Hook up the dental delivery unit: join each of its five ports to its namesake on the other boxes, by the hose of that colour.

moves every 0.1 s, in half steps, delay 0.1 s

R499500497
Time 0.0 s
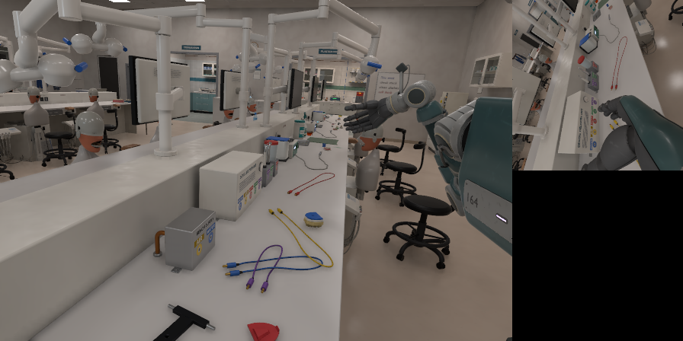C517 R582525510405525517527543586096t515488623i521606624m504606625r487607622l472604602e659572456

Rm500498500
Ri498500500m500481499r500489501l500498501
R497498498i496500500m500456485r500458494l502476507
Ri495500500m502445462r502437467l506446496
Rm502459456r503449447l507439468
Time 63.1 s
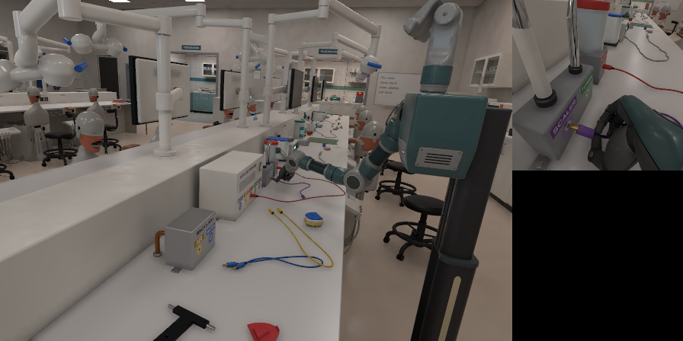C517 R536629645451586514527500596000t517535607i519552609m507544566r490542559l479541553e614593556

R493490495
R494484491t501505498i501495497r500500501l500500501
R489478488r499500500
R485480487t502506497i501494496m500500499r500500499l500500499
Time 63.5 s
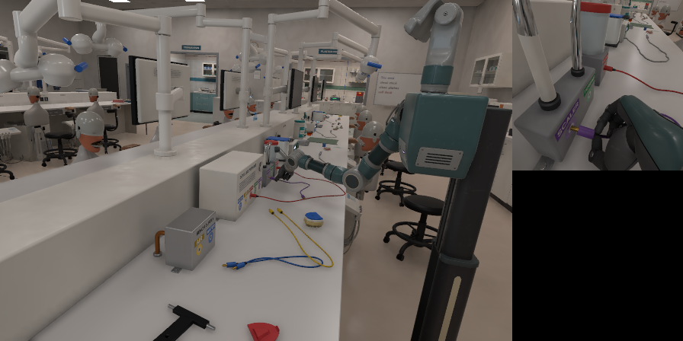C517 R536627644451586514527500596000t517536607i519553609m507544566r490542559l478541554e614593556

R485484490i501493496m500500498r500501498l500501498
Rt501507497m500500497r500501498
Rt501508496i501492495r500501498l500501498
Rm500501498
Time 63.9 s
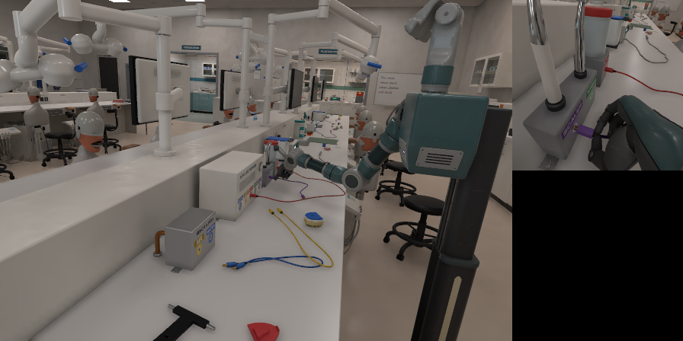C517 R534626644451586514527500596000t517536607i519553609m507544564r490543557l478542552e613593555

R492494494
R486494495
R479492495
R469492496
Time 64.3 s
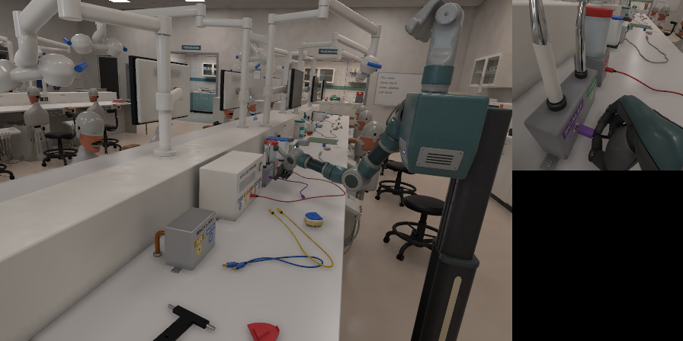C517 R534626643451586514528500596000t517536607i519553608m507545563r490543556l478542551e612592555

R460492494
R458490493
R461492493
hold
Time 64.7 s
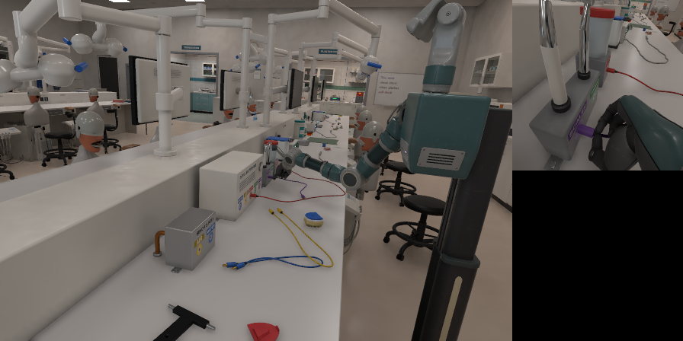C517 R533626644452586514528500596000t517537606i519554608m507545563r490543556l478542551e610591556

R465494495
R465496498
R468498497
R481496499
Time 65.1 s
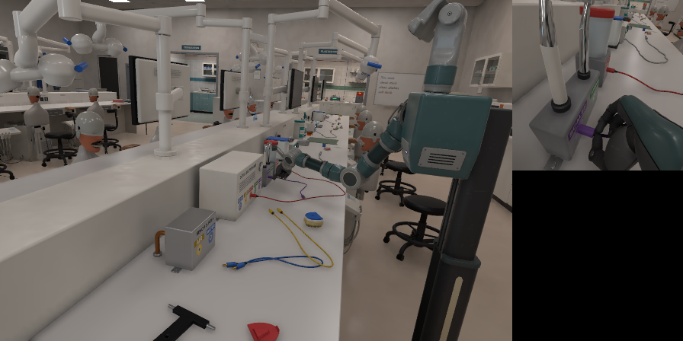C517 R533626644452586515529500596000t517537606i519554608m507545563r490543556l478542551e609591556

R496494499
R503494499
R506496499
R504496498
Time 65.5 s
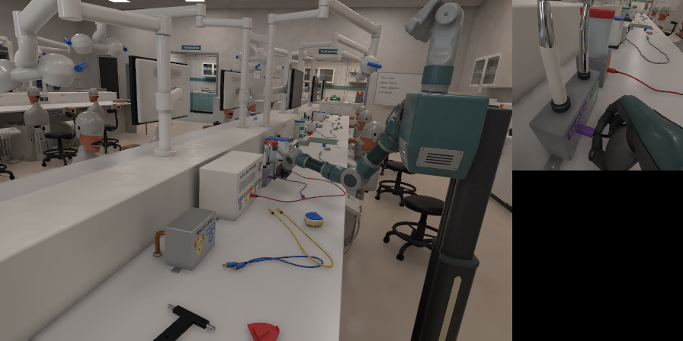C517 R533626644451586514527500596000t517537606i519554608m507545563r490543556l478542551e611592555

hold
hold
R501496496t501505497i501493496m500500501l500500501
R503496495t501500499i500501498m500500502r500498504
R506496495t500493501i499510499m499499506r500496505l501499504
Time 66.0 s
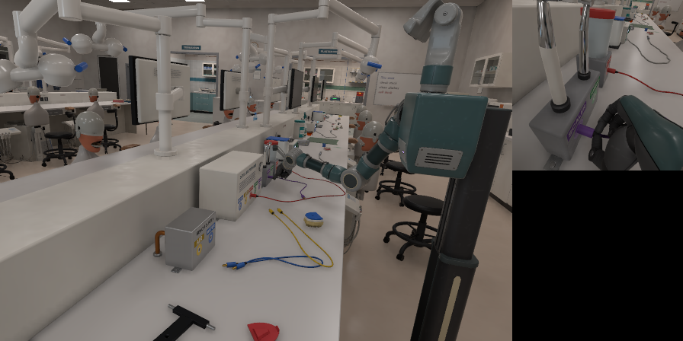C517 R533626644451586514527500596000t517536606i519554609m507545563r490543556l478542551e612592555

R509496494t500490500i499513499m499499506r500498505l501498505
R513486495i499512500
R516476494i499506500m500500502r500499503
R523460491500494500500t500499500m500499505r500500502l500500502e526504511
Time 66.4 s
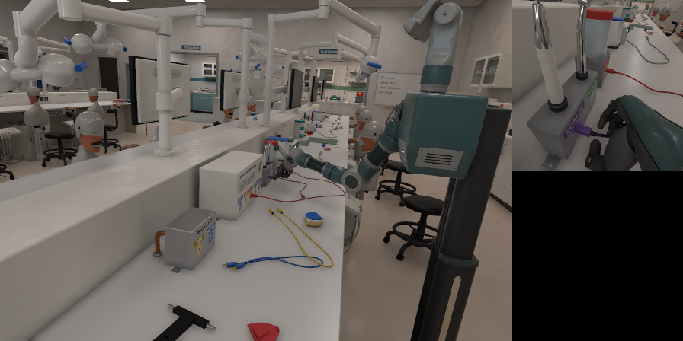C517 R535624643450586514527500596013t517527606i518567607m506544569r490540562l478540556e614593555

R526454487500484500500r500500502
R532458481499468497500r500500502l500500502
R533470477499456497500i500499500r500500502
R536478476499448497500
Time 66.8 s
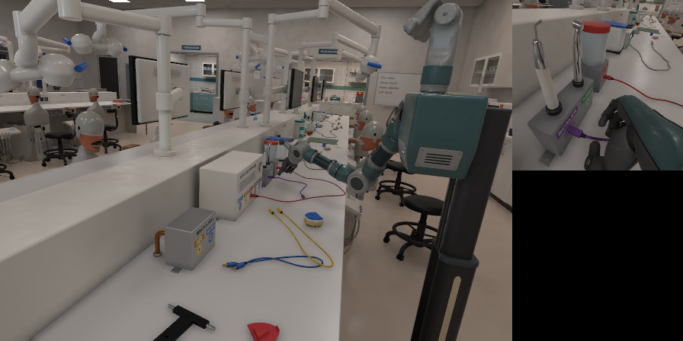C517 R541616639450587504508500600013t517527606i517568607m506543574r490539565l478540558e625595558

R535484473499444497500r500501501
R536486472499442497500l501499501
R536488472501444498500
R536492472501444498500
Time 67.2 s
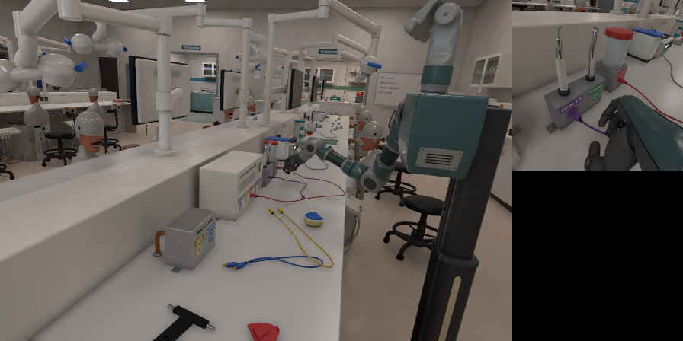C517 R547613634453588487474500596013t517527606i517567607m506543574r490540566l479539559e641592565

R535496471501444498500
R535498471501444498500
R535500471501444498500
R534506472501442498500
